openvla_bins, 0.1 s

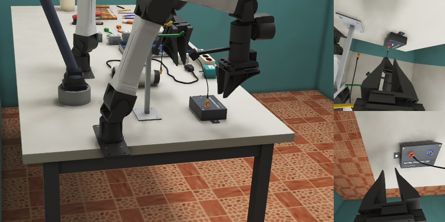R 156 -53 1560, -2 92 39, -38 -37 85, 29. L 41 -155 1751, 34 83 -44, 89 -13 44, 23. Camera 634, 4 -93 -38

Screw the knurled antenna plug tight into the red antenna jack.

129 128 129 128 128 127 98 128 128 128 128 128 128 78
